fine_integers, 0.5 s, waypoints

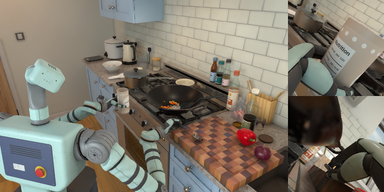R 499 -478 47, 62 -61 -49, 35 -34 87, 2, tips 13 32 105, 18 46 106, 2 46 105. L 515 -169 139, 23 -95 -21, -97 -24 2, 52, tips 12 -7 104, 18 -71 105, 4 -73 105. Camera -519 -593 721, 86 26 -44, 27 -96 -3
49883,-47761,4697,19498,8187,4827,156,1259,3193,10513,1787,4581,10606,242,4637,10541,51517,-16947,13917,15614,-12070,12482,5224,1249,-690,10421,1806,-7089,10516,369,-7260,10529

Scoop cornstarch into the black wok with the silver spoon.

49886,-47809,4706,19499,8190,4831,2410,1255,2042,10416,1779,5734,10481,338,5714,10516,51521,-16932,13930,15616,-12067,12484,3766,1351,-2360,10339,1689,-6067,10439,344,-6609,10439
